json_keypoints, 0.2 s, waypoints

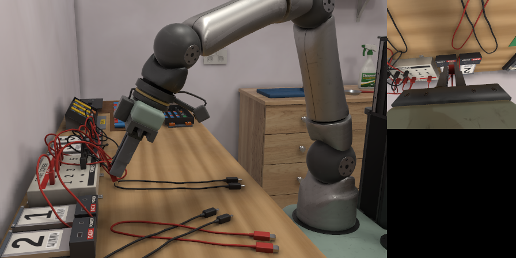R 553 213 103, 46 2 -89, -3 100 0, 15. Camera 538 867 335, -17 -95 -25, -99 17 0
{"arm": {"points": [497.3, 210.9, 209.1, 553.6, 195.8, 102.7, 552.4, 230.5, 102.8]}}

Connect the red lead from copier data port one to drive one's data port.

{"arm": {"points": [516.7, 211.5, 168.1, 597.5, 203.5, 79.3, 597.0, 223.4, 79.2]}}
